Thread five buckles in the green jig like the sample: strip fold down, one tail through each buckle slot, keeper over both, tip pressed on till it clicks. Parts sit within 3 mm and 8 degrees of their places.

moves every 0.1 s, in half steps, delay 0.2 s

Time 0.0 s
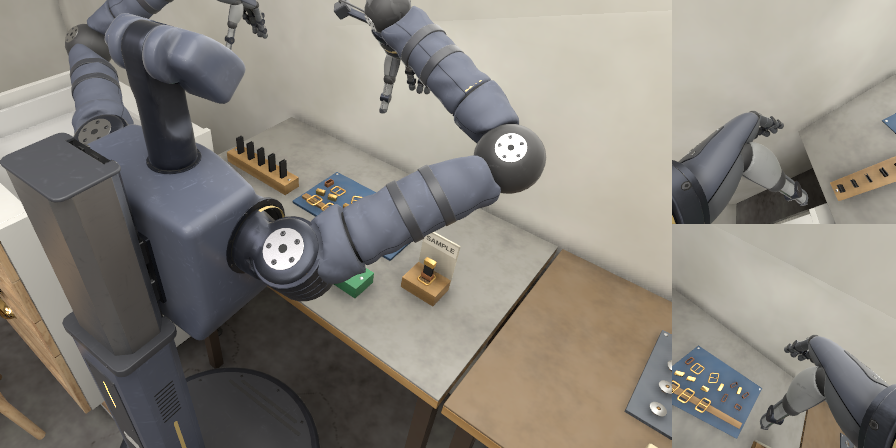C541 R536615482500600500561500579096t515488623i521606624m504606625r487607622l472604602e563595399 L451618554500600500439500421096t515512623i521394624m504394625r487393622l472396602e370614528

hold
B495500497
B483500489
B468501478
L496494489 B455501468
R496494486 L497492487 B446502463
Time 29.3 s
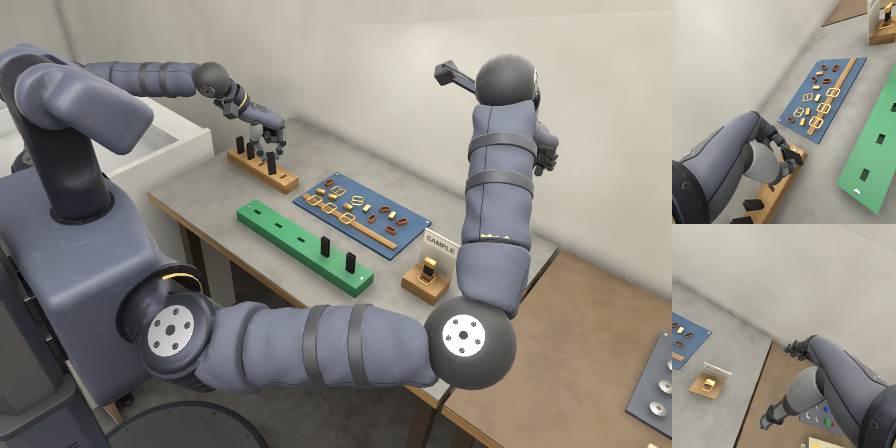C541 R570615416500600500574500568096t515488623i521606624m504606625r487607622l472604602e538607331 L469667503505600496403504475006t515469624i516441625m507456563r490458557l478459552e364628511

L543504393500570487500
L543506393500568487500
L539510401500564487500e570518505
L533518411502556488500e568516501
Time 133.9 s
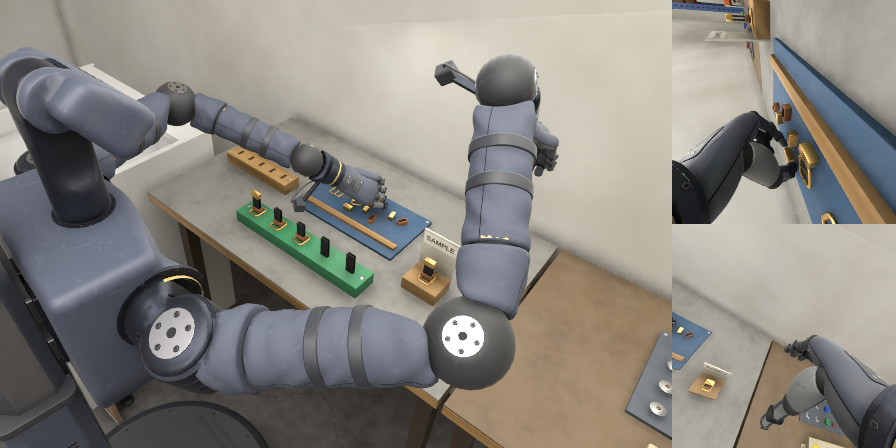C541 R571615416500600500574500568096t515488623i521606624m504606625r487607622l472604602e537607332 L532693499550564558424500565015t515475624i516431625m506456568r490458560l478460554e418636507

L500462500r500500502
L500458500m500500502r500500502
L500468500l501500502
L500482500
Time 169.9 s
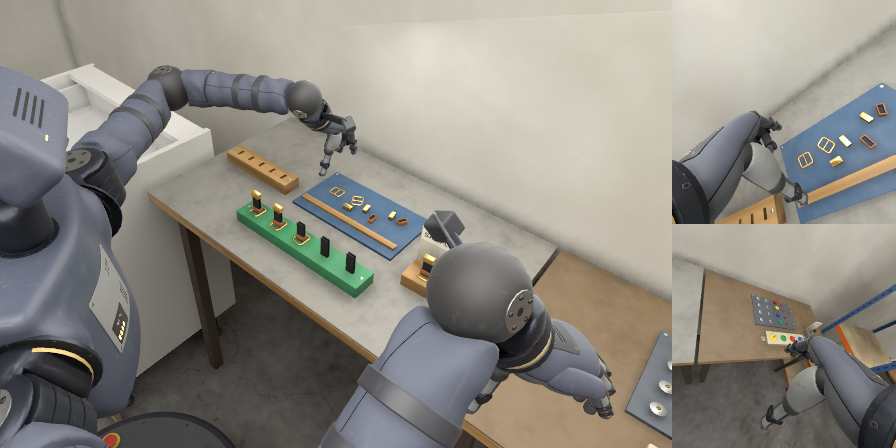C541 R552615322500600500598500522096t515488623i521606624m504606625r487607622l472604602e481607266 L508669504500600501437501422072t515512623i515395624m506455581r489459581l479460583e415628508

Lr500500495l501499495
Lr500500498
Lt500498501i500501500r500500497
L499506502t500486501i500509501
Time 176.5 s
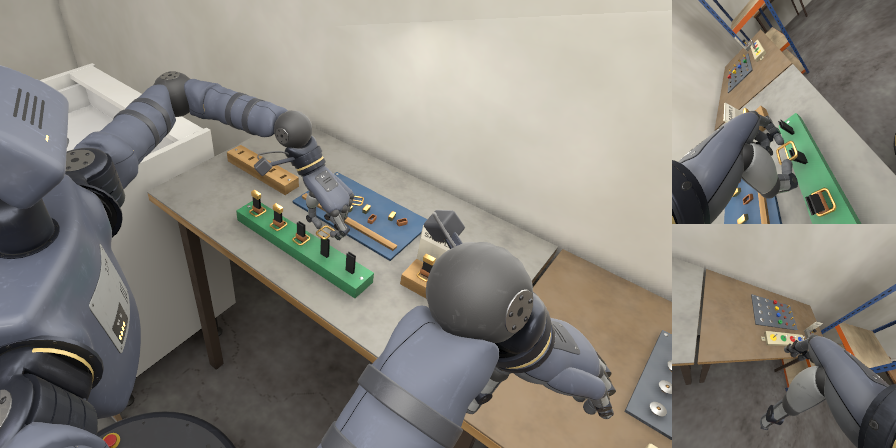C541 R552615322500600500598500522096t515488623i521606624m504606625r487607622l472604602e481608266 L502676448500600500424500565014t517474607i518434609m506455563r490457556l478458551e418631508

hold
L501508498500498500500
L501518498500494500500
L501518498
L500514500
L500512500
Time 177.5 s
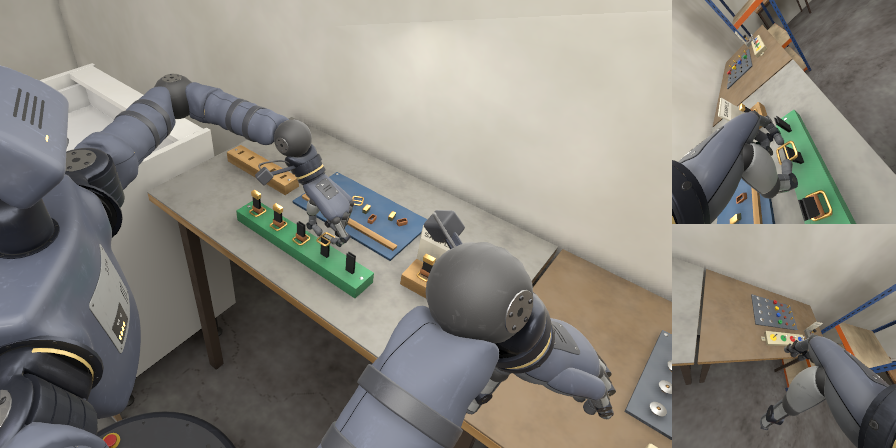C541 R552615322500600500598500522096t515488623i521606624m504606625r487607622l472604602e481608266 L502680448500600500423500563014t517474607i518434609m506455563r490457556l478458551e418632508

L500530500e503502500
L500534500
L500532500500500500500
L498524499
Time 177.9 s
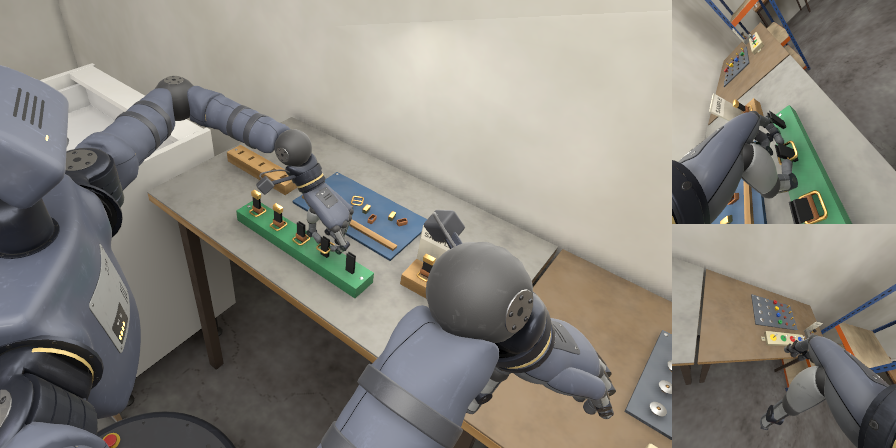C541 R552615322500600500598500522096t515488623i521606624m504606625r487607622l472604602e481608266 L502686448500600500423500563014t517474607i518434609m506455563r490457556l478458551e418633508

L498516499
hold
L500502500
hold
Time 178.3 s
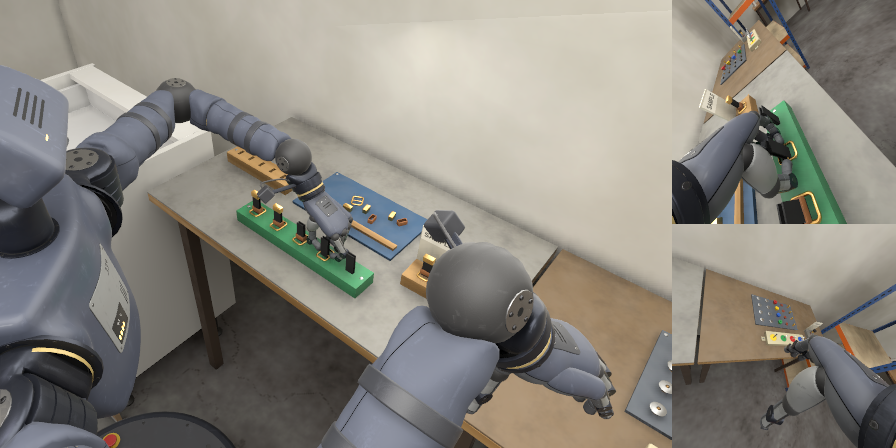C541 R552615322500600500598500522096t515488623i521606624m504606625r487607622l472604602e481607266 L502691448500600500423500563014t517474607i518434609m506455563r490457556l478458551e418635508

hold
Lt500498499i500504499
Lt499500500i500501500
Lt500502500i500498500
Lt500503500i500497500
Lt500505500i500495500
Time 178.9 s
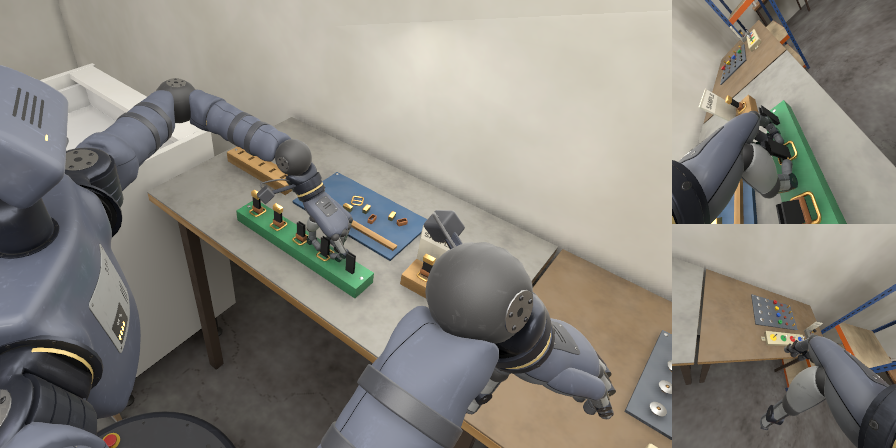C541 R552615322500600500598500522096t515488623i521606624m504606625r487607622l472604602e481607266 L502691447500600500423500563015t517474607i517434609m506455563r490457556l478458551e418635508

Lt500502500i500496500m500501505r500502504l501502503
Li500497499m500502507r500501504l500501503
Lm500501509r500502507l500501504
L500490500i499500499m500500506l500501502
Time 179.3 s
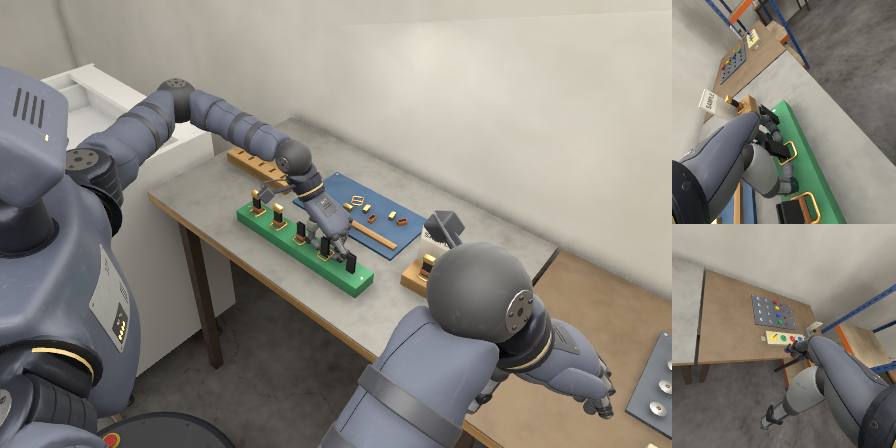C541 R552615322500600500598500522096t515488623i521606624m504606625r487607622l472604602e481607266 L502691448500600500423500563021t517478607i517429609m506456565r490458558l478459552e418635508

L500476500m500499504r500500504l501502504
L500450500r500500502
L500422500r500500502l501501503
L502414507500498500500m500500501
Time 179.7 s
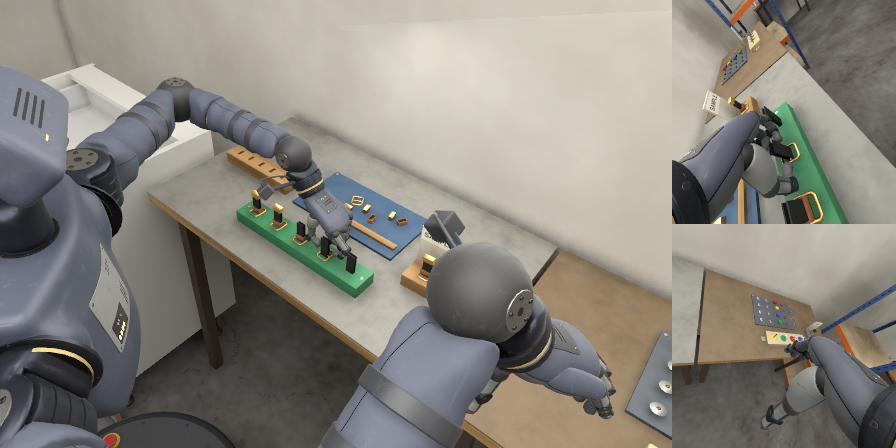C541 R552615322500600500598500522096t515488623i521606624m504606625r487607622l472604602e481607266 L502688448500600500423500563020t517478607i517428608m506456573r490459564l478461557e418634508

L505430517500496500500r500500501l500500502
L514454543500490500500r500500501
L528474577500482500500e489488501
L538488606500474500500e485492503
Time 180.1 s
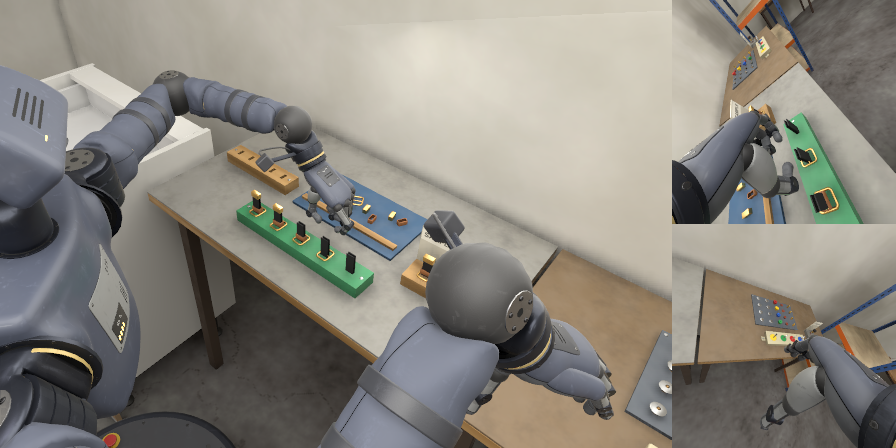C541 R552615322500600500598500522096t515488623i521606624m504606625r487607622l472604602e481607266 L503672450500600500421500562020t517478607i517428608m506456574r490459565l479461559e418630508

L541498618500470500500e487498503
L542502619500470500500
L544502621502470501500
L542512616502472501500
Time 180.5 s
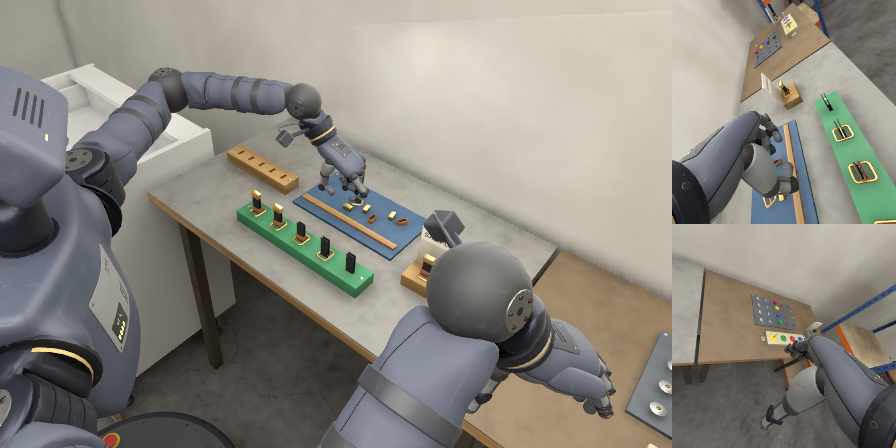C541 R552615322500600500598500522096t515488623i521606624m504606625r487607622l472604602e481607266 L511670472500600500411500546020t517478607i517428608m506456574r490459566l479461560e415629509

L538530608501474498500
L530554586501478498500
L520572555501486498500
L510572526e507512501
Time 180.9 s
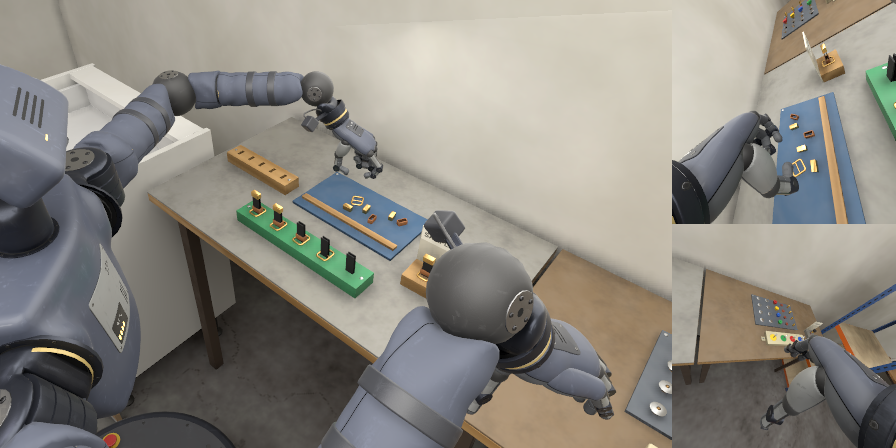C541 R552615322500600500598500522096t515488623i521606624m504606625r487607622l472604602e481607265 L519674496500600499404500527020t517478607i517428608m506456574r490459566l479461560e417631508

L502552507e501510498
L500526500e500508500
Le500504500
L500502500500498500500
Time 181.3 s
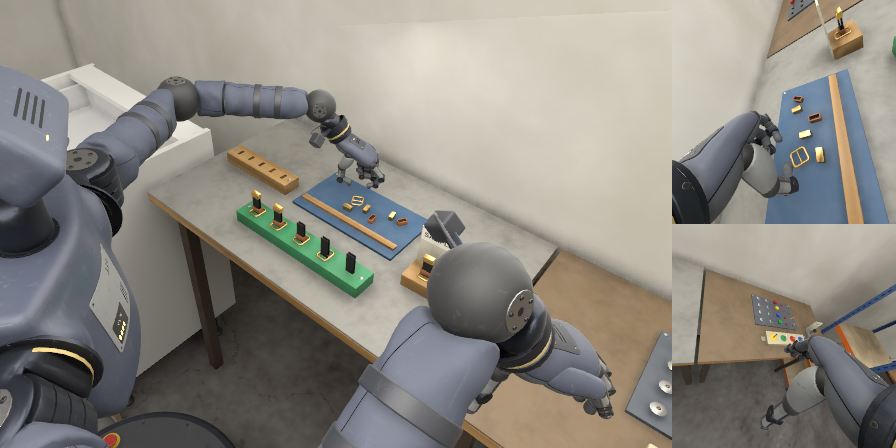C541 R552615322500600500598500522096t515488623i521606624m504606625r487607622l472604602e481608265 L521687501500600500403500523020t517478607i517428608m506456574r490459566l479461560e419634508

hold
hold
hold
hold
hold
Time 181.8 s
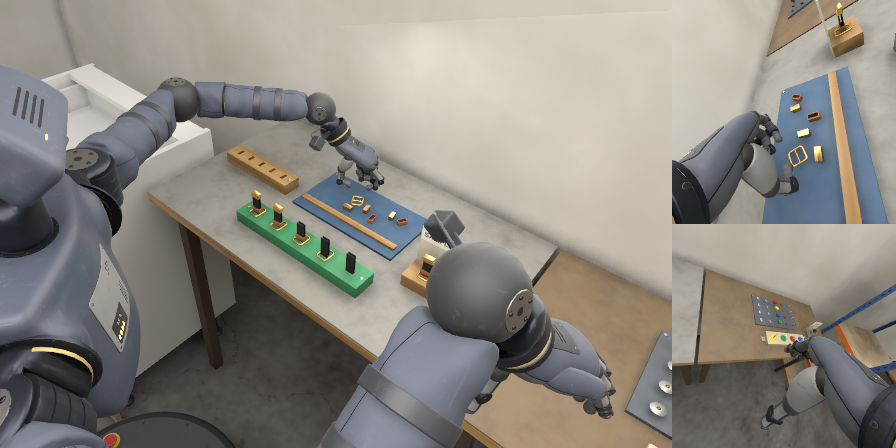C541 R552615322500600500598500522096t515488623i521606624m504606625r487607622l472604602e481607265 L521688501500600500403500522020t517478607i517428608m506456574r490459566l479461560e419634508

L500508497t499502499i499498500
L500520497
L500534500i500498500
L500542500t500501500
L500534500
L498522499
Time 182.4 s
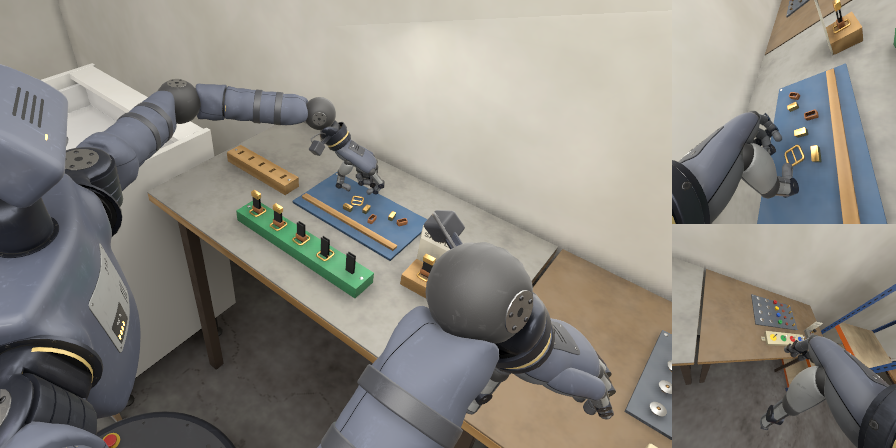C541 R552615322500600500598500522096t515488623i521606624m504606625r487607622l472604602e481607265 L521691501500600500403500522023t516480606i516427608m506456574r490459566l479461560e419635508

L500510500
hold
hold
hold
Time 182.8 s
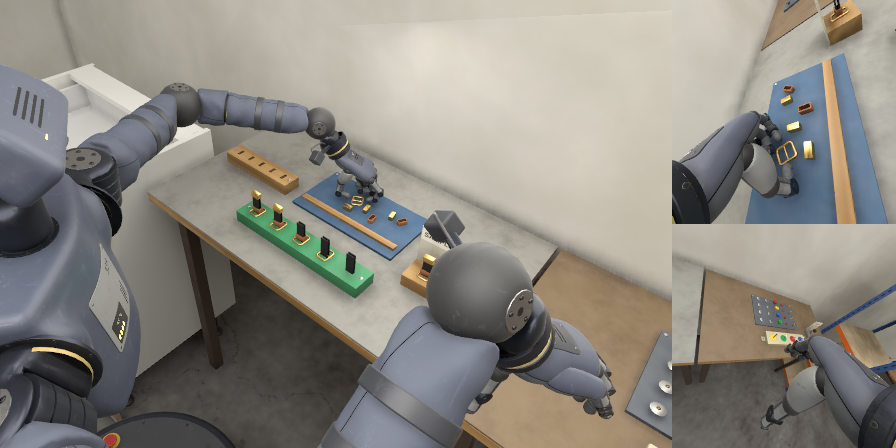C541 R552615322500600500598500522096t515488623i521606624m504606625r487607622l472604602e481607265 L521697501500600500403500522023t516480606i517426608m506456574r490459566l479461560e420637507

Lt500496500i500505500
hold
Li500505500
Lt501497500i501505500
Li501505500
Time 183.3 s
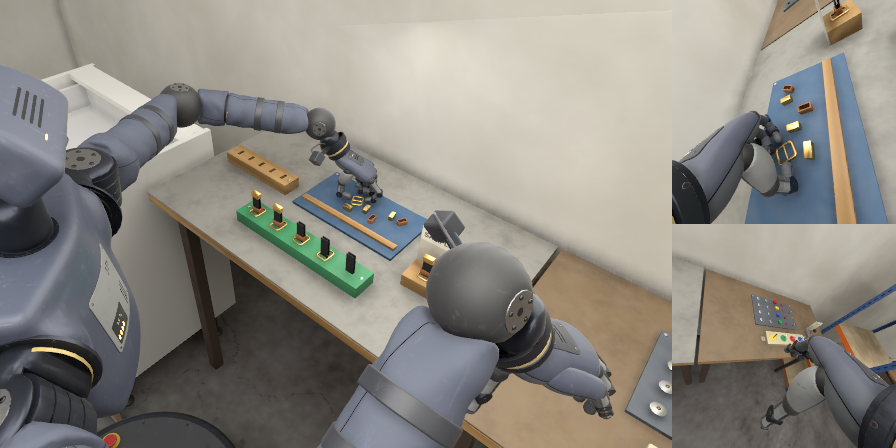C541 R552615322500600500598500522096t515488623i521606624m504606625r487607622l472604602e481607265 L521697501500600500403500522018t516477606i517430608m506456574r490459566l479461560e420637507

Lt501498500i501505500
Lt500501500i500501500
Lt500498499i500502499m500500499r500500499l500500499
Lt500496498i501504497m500500497r500500497l501500497
hold
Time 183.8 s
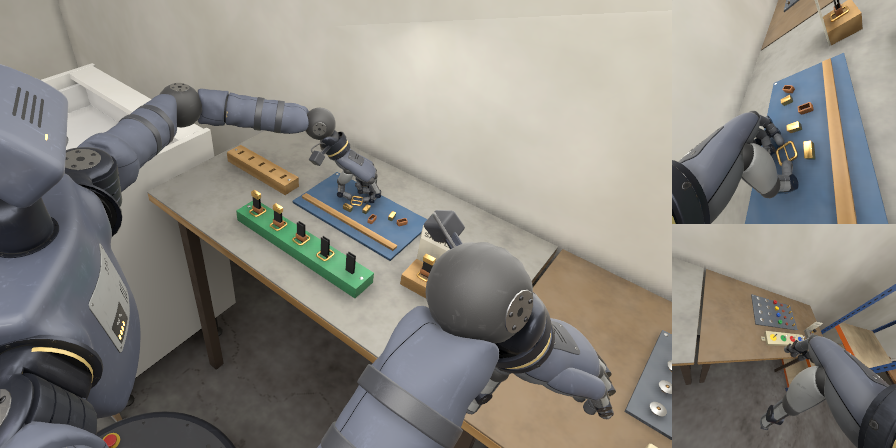C541 R552615322500600500598500522096t515488623i521606624m504606625r487607622l472604602e481607265 L521697501500600500403500522015t517476606i518435608m506456574r490459566l479461560e420637507

L500492500t500495498i501507497m500500497r500500497l501499497
L500476500m500500497r500500497l501499497
L499450494500502500500m500500497
L498422483500504500500i501507498m500500497r500500497l500500498
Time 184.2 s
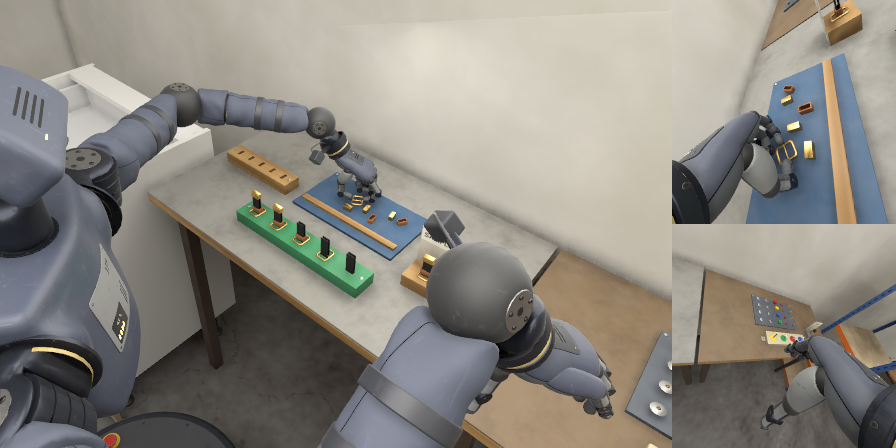C541 R552615322500600500598500522096t515488623i521606624m504606625r487607622l472604602e481607265 L521696501500600500403500522014t518474607i518434608m506456571r490459563l479461556e420637507

L495414455502510501500m500500497l500500498e497470503
L492426421500518500500m500500497r500499497l500500498e501472498
L490450394500522500500e507482498
L488472382500524500500m500500497r500499498l500499498e517490495
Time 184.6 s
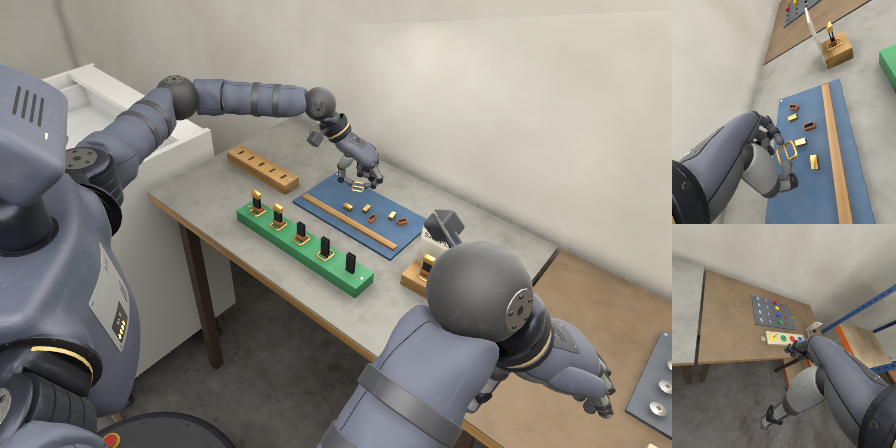C541 R552615322500600500598500522096t515488623i521606624m504606625r487607622l472604602e481607265 L520681495500600500404500527014t518474607i518434608m506456567r490459559l479460553e419633508

L489484377499526502500e523494493
L489488377499528502500m500499498r499499498e530496491
L488490375500528500500e536492488
L488492375500528500500m500499499r499499499l500499499
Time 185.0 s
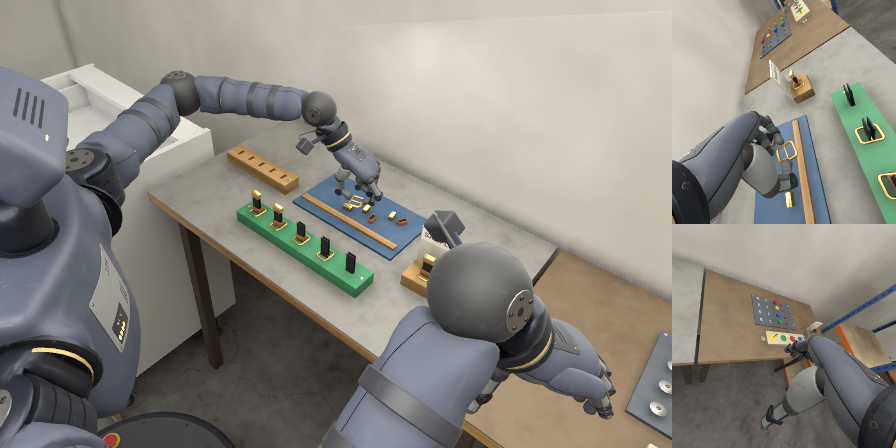C541 R552615322500600500598500522096t515488623i521606624m504606625r487607622l472604602e481607266 L518675470500600500410500544014t518474607i518434608m506456564r490458557l479459551e421630507

L488494385499524502500
L490498402497522500500
L491508428498516499500
L496516458500510500500
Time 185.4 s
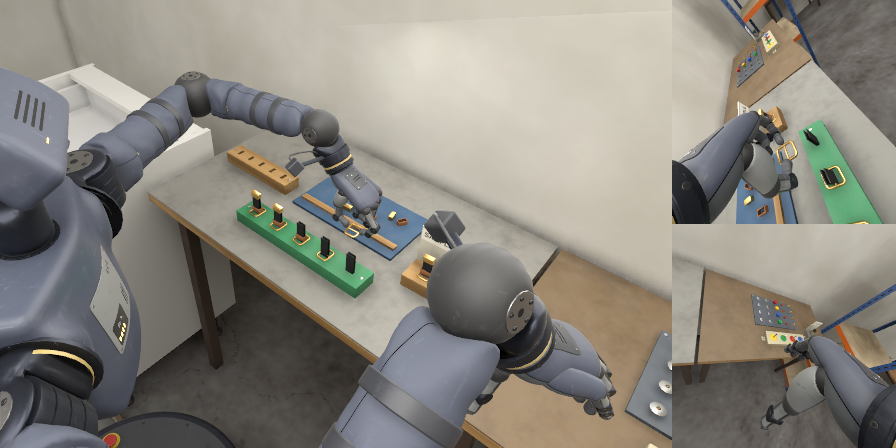C541 R552615322500600500598500522096t515488623i521606624m504606625r487607622l472604602e481608266 L516673444499600501421499561014t518474607i518434608m506455563r490458556l478458551e430629504

L498514480
L499508494
hold
hold
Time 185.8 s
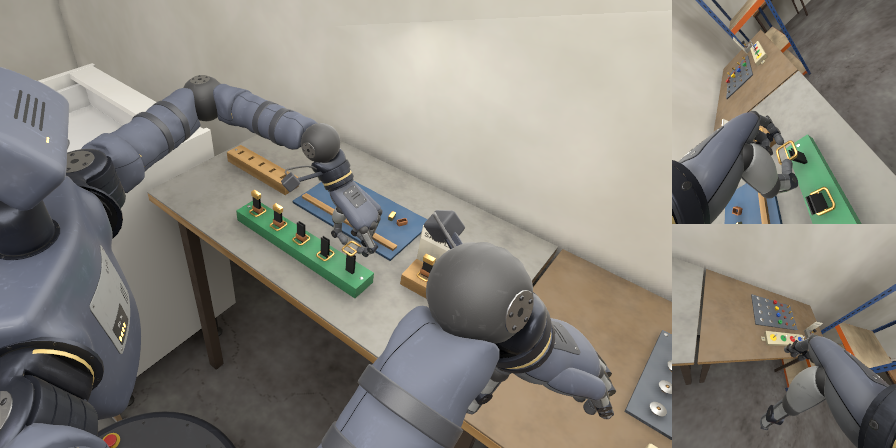C541 R552615322500600500598500522096t515488623i521606624m504606625r487607622l472604602e481608266 L515676436500600501425499566014t518474607i518434608m506455563r490457556l478458551e435630502

hold
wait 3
Re498494496 L500508500498500499500e500496503
L500516500
L500516500
